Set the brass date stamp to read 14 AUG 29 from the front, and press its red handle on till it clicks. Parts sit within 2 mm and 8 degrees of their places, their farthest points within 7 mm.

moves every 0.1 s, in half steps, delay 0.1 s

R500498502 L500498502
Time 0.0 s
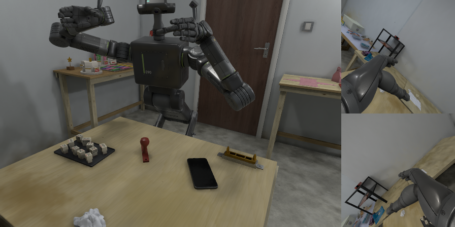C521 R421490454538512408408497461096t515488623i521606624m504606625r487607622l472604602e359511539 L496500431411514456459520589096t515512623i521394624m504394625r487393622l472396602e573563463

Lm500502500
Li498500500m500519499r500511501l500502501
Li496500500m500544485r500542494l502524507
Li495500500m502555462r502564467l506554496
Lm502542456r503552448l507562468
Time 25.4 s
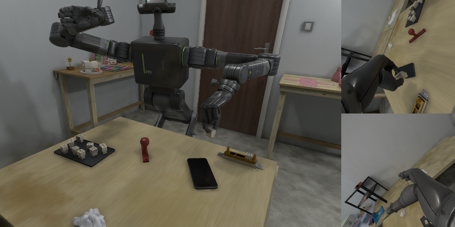C521 R421490454538513409408497461096t515488623i521606624m504606625r487607622l472604602e359511539 L544583422509596472584508553006t515468624i516439625m507455563r490457556l478459551e613535503

L598518489492452500500e515524560
L588520489492454500500e511518550
Re500500498 L570524493492458502500e508514538
Re498500500 L554524495492462502500t502488497e504512528
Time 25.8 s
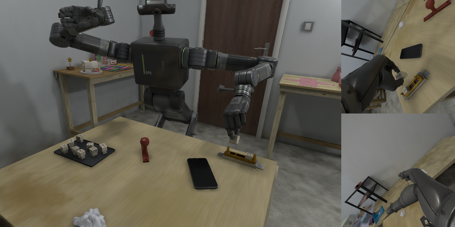C521 R421490454538513409408497461096t515488623i521606624m504606625r487607622l472604602e359511538 L562588419517594472563512577006t515468624i516439625m507455563r490457556l478459551e616539514

L532522498492470502500
L516518500494476502500
L504510500
hold
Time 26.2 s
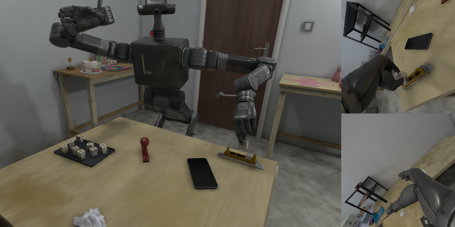C521 R421490454538513409408497461096t515488623i521606624m504606625r487607622l472604602e359511538 L567592419520594471549516586006t516468624i516439625m507455563r490457556l478459551e616540516

hold
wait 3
L494496502
hold
hold
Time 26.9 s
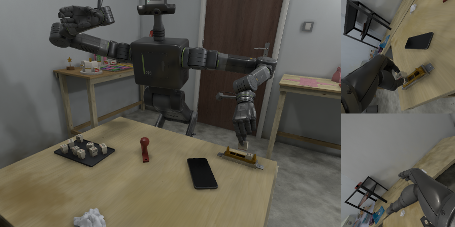C521 R421490454538513409408497461096t515488623i521606624m504606625r487607622l472604602e359511538 L567592419520594471550516585006t516468624i516439625m507455563r490457556l478459551e616540515

hold
L498498502498500500500
L500504502496500500500
L500508504496502500500
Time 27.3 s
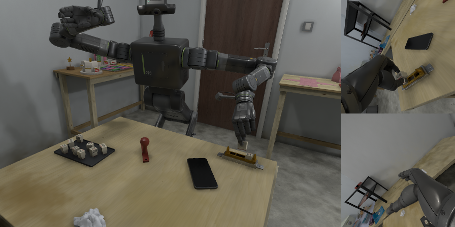C521 R421490454538513409408497461096t515488623i521606624m504606625r487607622l472604602e359511538 L567592419520593470550517585006t516468624i516439625m507455563r490457556l478459551e616540515

L500510506496502498500
L498510504
L498510504498500500500
L500510502
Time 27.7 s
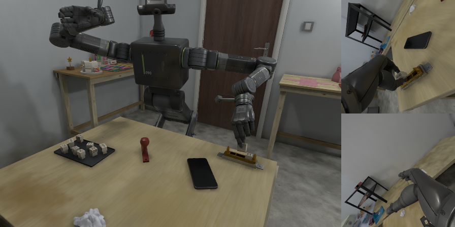C521 R421490454538513409408497461096t515488623i521606624m504606625r487607622l472604602e359511538 L567595419520593468550518584006t516468624i516439625m507455563r490457556l478459551e616541516

L500510502
L500510502
L498510502
L498508502
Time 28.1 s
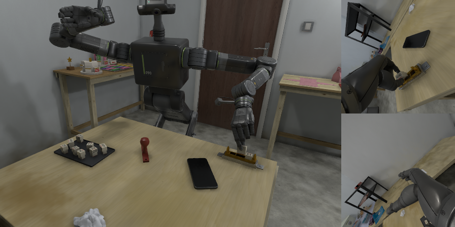C521 R421490454538513409408497461096t515488623i521606624m504606625r487607622l472604602e359511538 L567598419520593468550518584006t516468624i516439625m507455563r490457556l478459551e616540516

L498506502
L498504502
L496500502500500502500
L496498502504500508500
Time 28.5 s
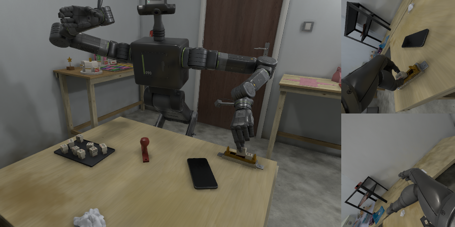C521 R421490454538513409408497461096t515488623i521606624m504606625r487607622l472604602e359511538 L567599419520593468550518584006t516468624i516439625m507455563r490457556l478459551e616540515

L500498502508500514500
L504498502508500512500
L506498504504500508500
L504498504504500502500
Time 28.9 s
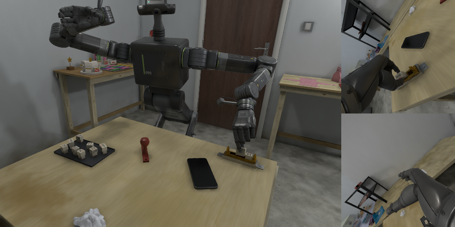C521 R421490454538513409408497461096t515488623i521606624m504606625r487607622l472604602e359511538 L567599420512595472549518585006t516468624i516439625m507455563r490457556l478459551e617540516

L502498504506500500500
L498500500512500494500
L496502496518500490500
L494502492522500486500
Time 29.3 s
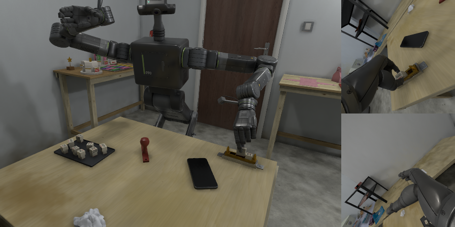C521 R421490454538513408408497461096t515488623i521606624m504606625r487607622l472604602e359511538 L567599419515597479549511586006t516467624i516438626m507455563r490457556l478459551e616539513

L494506492524500486500
L494508492520500488500
L496508494516500490500
L496506498
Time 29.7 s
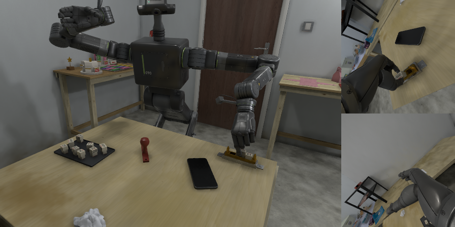C521 R421491454538513409408497461096t515488623i521606624m504606625r487607622l472604602e359511538 L566601418523597493550494587006t516467624i516438625m507455563r490457556l478459551e614536504

L498506500504500498500
L498504502
hold
hold
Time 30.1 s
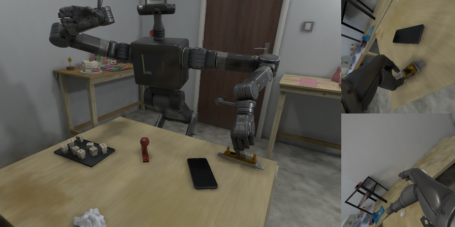C521 R421490454538513409408497461096t515488623i521606624m504606625r487607622l472604602e359511538 L566603418524597495550492586006t516468624i516438625m507455563r490457556l478459551e613536502

Lt501494498i501508498
L500496502t500499500i500501500
L500494502t500501500i500499500
L500492502t500501500i500499500
L498478502t500502500i500498500
L496464502t500502500i500498500
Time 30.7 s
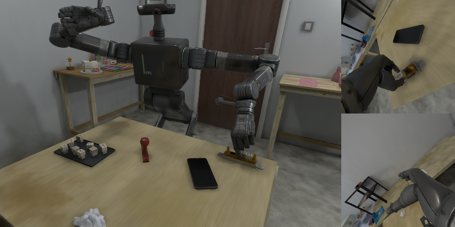C521 R421490454538513409408497461096t515488623i521606624m504606625r487607622l472604602e359511538 L566601418524597495550492586009t516470624i516436626m507455563r490457556l478459551e613536502

L488452502500508502500t500502500i500498500
L474446502500518504500t500502500m500501504r500501504l500500502
L448448501500528506500m500502507l500501503
L422452501500532508500m500502507r500502507l501502506
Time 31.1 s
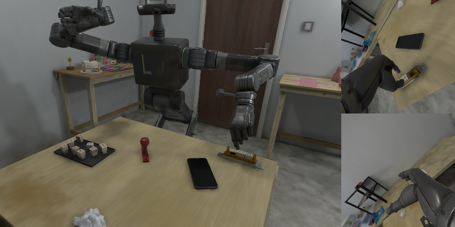C521 R421490454538513409408497461096t515488623i521606624m504606625r487607622l472604602e359511538 L561592418521597493559493581012t515472624i516434626m507456566r490458559l478459553e613536502

L400458501498536508500t500501500m500502504
L392466503496538510500i499500500m499501503r500500503l500500503e479480452
L388474503494538510500m499500502r500500502l500500502e477476448
L386478503494536510500m500500502r500500502l500500502e473474444
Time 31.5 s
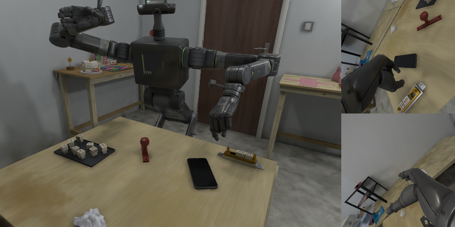C521 R421490454538512408408497461096t515488623i521606624m504606625r487607622l472604602e359510539 L540585418512598486577499563012t515472624i515434626m506458571r490459563l478460558e609532493

L384484503492536510500m500499502e465478440
L384486503490536510500r500500502e461480440
L384488503490538508500
L386490503492538506500m500499502
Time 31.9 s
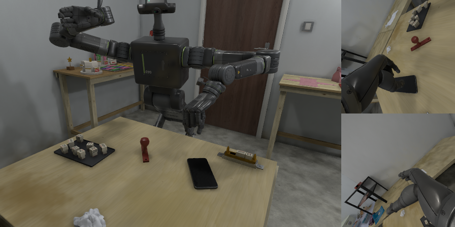C521 R421491454538513409408497461096t515488623i521606624m504606625r487607622l472604602e359511539 L517583418502598479591507542012t515473624i515434626m506457573r490459566l478461559e601528481

L384492503492538504500
L386496503492536504500
L384498501492538502500e423484433
L384500501494538500500
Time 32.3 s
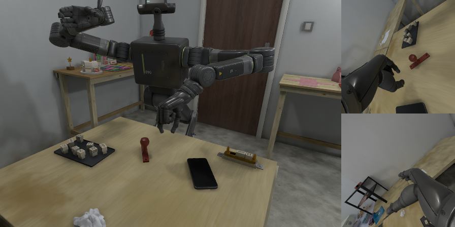C521 R421490454538513408408497461096t515488623i521606624m504606625r487607622l472604602e359511539 L493582418494597475598510516012t515473624i515434626m506456574r490459566l478460559e588525467

L384500501494538498500
L384504501496538496500
L386506501496538496500
L384506501496538496500e385516451
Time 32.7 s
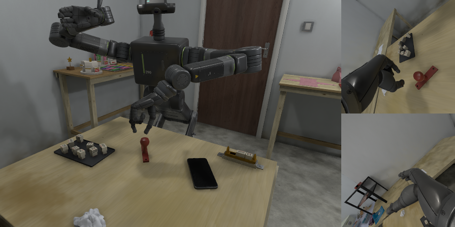C521 R420491454538513408408497461096t515488623i521606624m504606625r487607622l472604602e359511539 L470583417490596474599508489012t515473624i515434626m506456575r490459566l478460559e569526455

L384510501498538496500e382520459
L388514501498538494500e380526469
L396520501496538496500e382534479
L408520501494538496500
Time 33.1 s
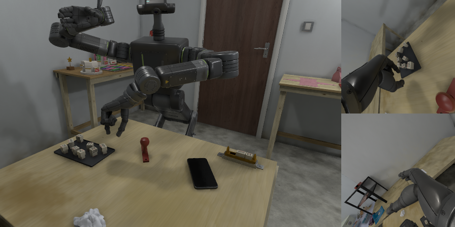C521 R420490454538513408408497461096t515488623i521606624m504606625r487607622l472604602e359511539 L447587417487596476593504463012t515473624i515434626m506456575r490459566l478460559e545531449

L426524501494534498500
L444528503494530498500
L468526500494524500500
L484520502494518500500
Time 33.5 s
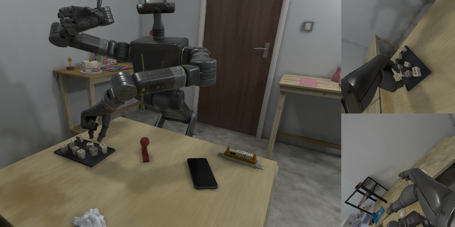C521 R420491454538513408408497461096t515488623i521606624m504606625r487607622l472604602e359511539 L434592417483596476583501444012t515473624i515434626m506456575r490459566l478460559e529537449

L496510500496510500500
hold
hold
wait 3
L506498500
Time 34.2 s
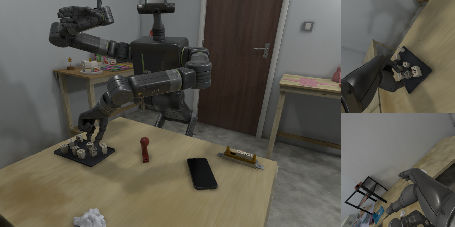C521 R420490454538513409408497461096t515488623i521606624m504606625r487607622l472604602e359511539 L434594417482595475580500440012t515473624i515434626m506456575r490459566l478460559e527538449

hold
hold
hold
L498504504
L494510508
